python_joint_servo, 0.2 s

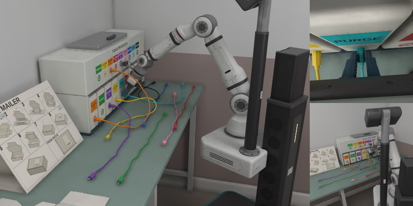R joints -19 26 103 15 21 -23, 653 230 66, 45 26 -85, 49 -87 0, 16. Torso joints 345. Base. Camera -762 1444 713, 65 -67 -35, -71 -70 0
arm.servo_j([-0.337, 0.452, 1.794, 0.263, 0.365, -0.395])
arm.gripper.move(0.016)
torso.move(0.345)
base.move(0.000, 0.000, 0.000)

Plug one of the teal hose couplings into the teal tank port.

arm.servo_j([-0.336, 0.451, 1.796, 0.263, 0.366, -0.395])
arm.gripper.move(0.029)
